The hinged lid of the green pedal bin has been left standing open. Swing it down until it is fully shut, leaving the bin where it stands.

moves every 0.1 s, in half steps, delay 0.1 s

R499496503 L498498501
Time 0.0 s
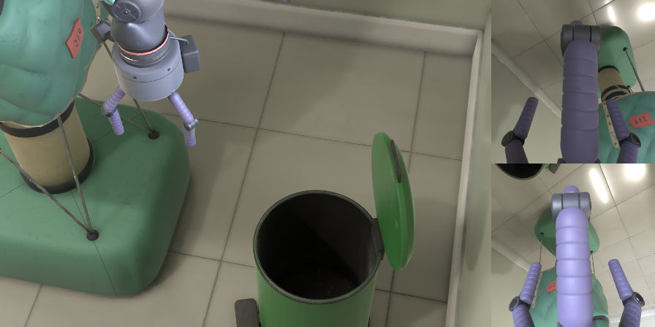C555 R460719421500600500477500403102e390606434 L494732500500600500477500403102e450616552

R517510508501498497500
R545530519499494494500
R575552531498490489500 L499496503
R600568540499488487500
R610576545498486485500
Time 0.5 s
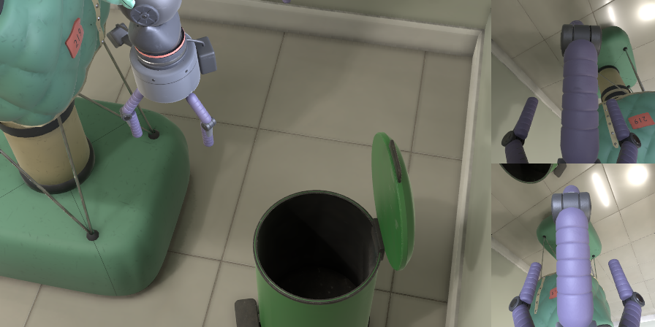C555 R471727426505600500482501402102e399610433 L494732500500600500477500403102e450616552

R617578548499486484500
R617580548498486482500
R618580547498486482500
R618582547498486482500
R619580549498484482500 L498498501
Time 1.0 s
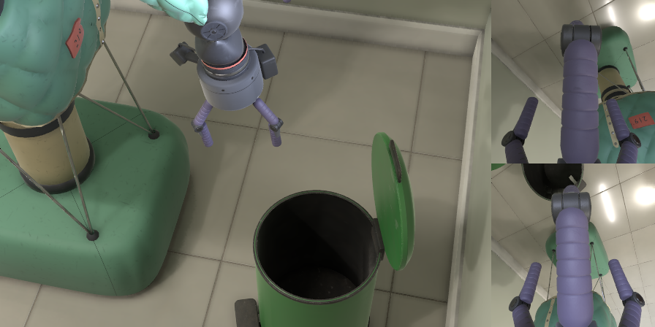C555 R492742434514599500490501400102e419622433 L494732500500600500477500403102e450616552

R619580549498484482500
R619580549498484482500
R618580547498486482500
R618580547498486482500
R618580547498486482500
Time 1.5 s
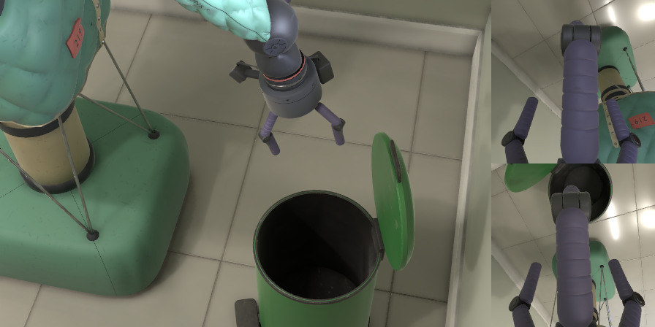C555 R515758443524597501501501400102e438638438 L494732500500600500477500403102e450616552

R618580547498484482500
R610574545499486484500
R596564537498488485500
R568544526500492488500
R540524515
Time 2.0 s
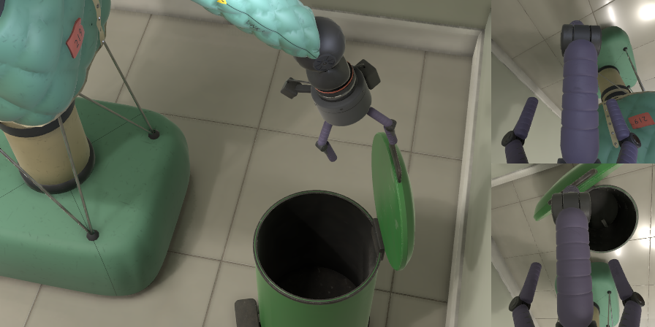C555 R536773451532595503510500400102e451657444 L494732500500600500477500403102e450616552

hold
hold
R500498500499500498500
R498498501
hold
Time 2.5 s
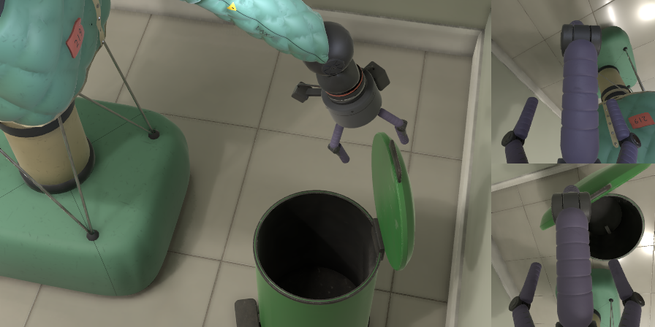C555 R538774452534594504510500401102e452659445 L494732500500600500477500403102e450616552

hold
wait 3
R497492499
hold
hold
hold
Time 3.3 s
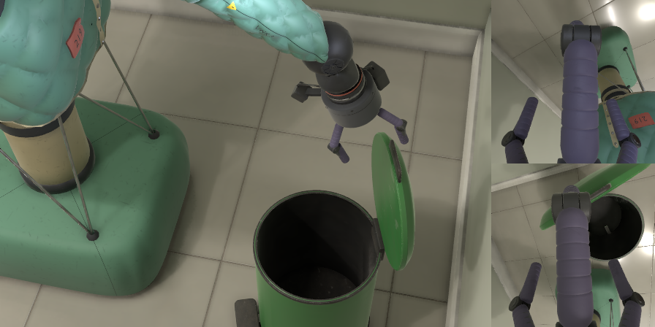C555 R538774452534594504510500401102e451659445 L494732500500600500477500403102e450616552

R499502503
R508526505
R518556506
R525574506
R521578504
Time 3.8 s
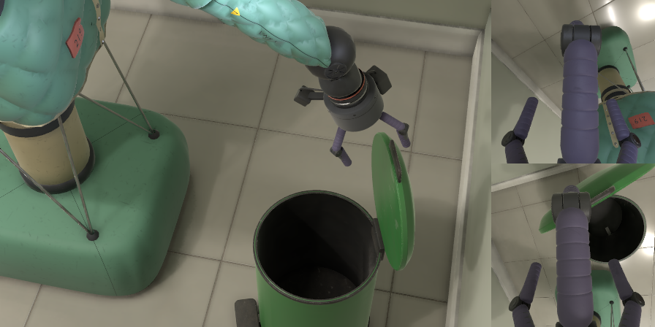C555 R540781453533594504510500401102e454665446 L494732500500600500477500403102e450616552

R494554499501500494500
R462532495501502490500
R426516491503502486500
R408512491505502485500
R403518492507502484500
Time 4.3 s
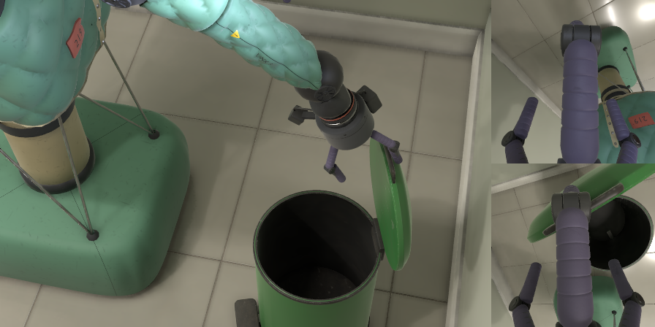C555 R534789451539592504509501400102e451667442 L494732500500600500477500403102e450616552

R407526494508502486500
R412534495506502487500
R415544496506502487500
R414554497506502487500
R411568496509502488500
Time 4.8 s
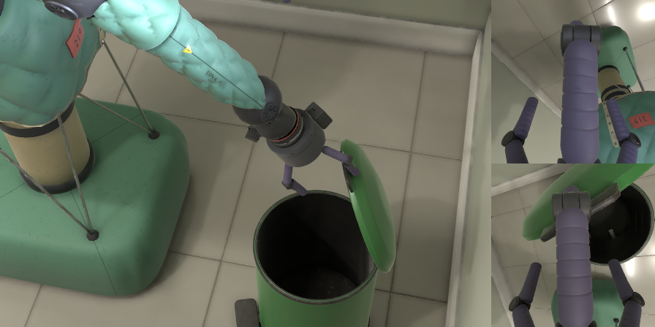C555 R517795449549587507508504400102e435672441 L494732500500600500477500403102e450616552

R409582497510502486500
R411592496511502484500
R416598498511502484500
R425602497513500483500e452600490
R435604493512500481500e473598472
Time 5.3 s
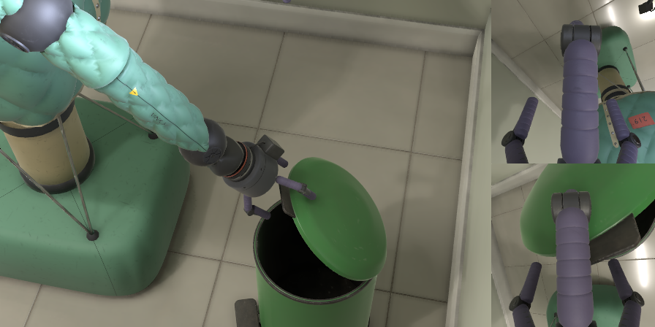C555 R501813448558581513508510401102e419689442 L494732500500600500477500403102e450616552

R444604492512502481500e487600463
R455602492510502482500
R465594493509502485500
R476580496509502488500
R485566498
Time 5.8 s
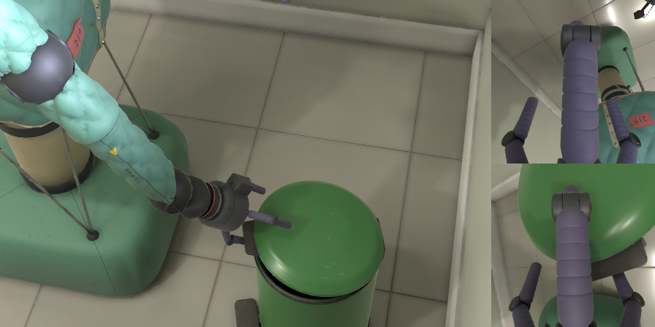C555 R492834446567572519509518402102e417708435 L494732500500600500477500403102e450616552

R490550499
R490536499501500497500
R487524498
R486512499
R488506500
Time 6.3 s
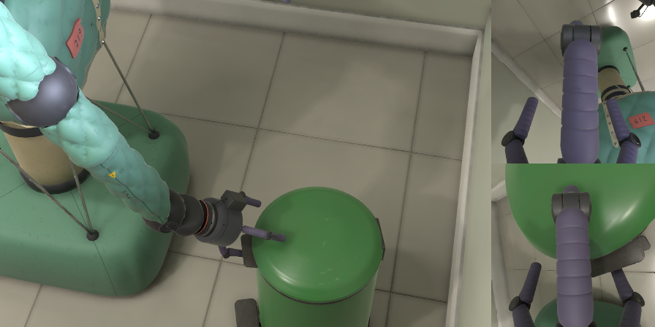C555 R490841446568570520509518402102e416717435 L494732500500600500477500403102e450616552

hold
hold
hold
hold
R480482498
R460464496
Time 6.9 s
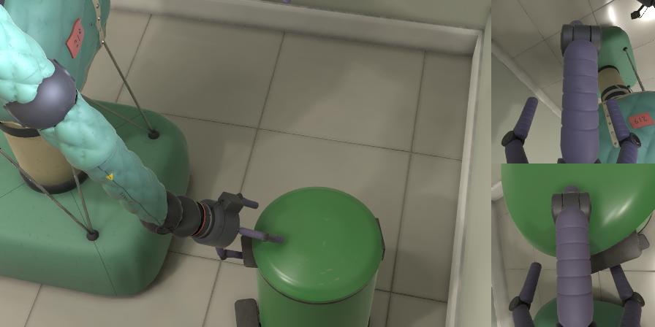C555 R489841446568570520509518402102e416717434 L494732500500600500477500403102e450616552

R446432496e474430474
R443402495e470402471
R453376496e480376463
R461360498e486362462
R475360501e489362471
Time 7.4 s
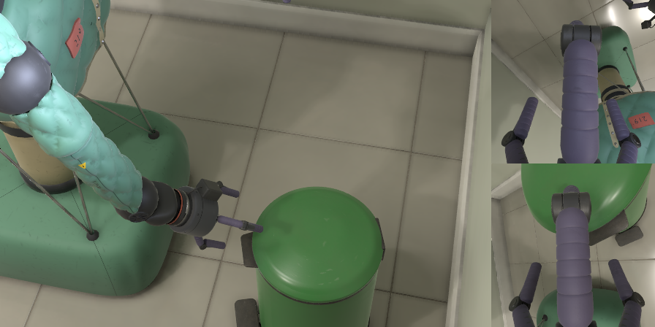C555 R480823444568571519509518402102e411697429 L494732500500600500477500403102e450616552

R483372503
R492410502
hold
hold
hold
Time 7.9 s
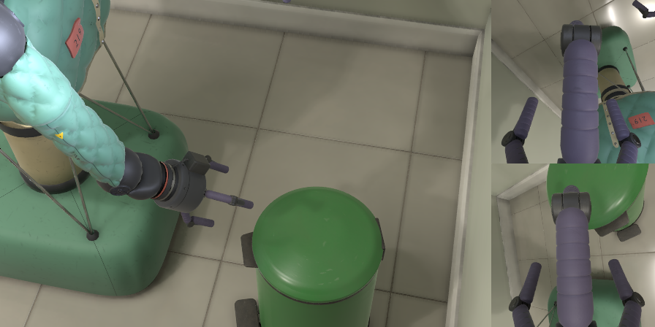C555 R477807445568571519509518402102e409681427 L494732500500600500477500403102e450616552

R501494502
hold
hold
hold
hold
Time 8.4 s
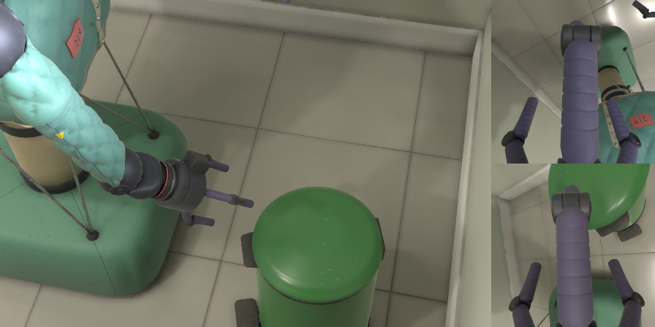C555 R478807445568570520509518402102e409681427 L494732500500600500477500403102e450616552

hold
hold
hold
hold
hold
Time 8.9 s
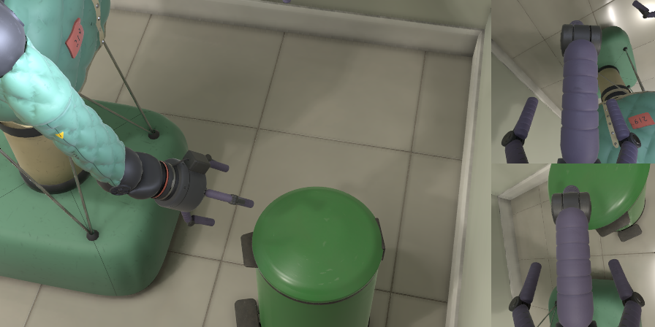C555 R478807445568570520509518402102e409681427 L494732500500600500477500403102e450616552

done
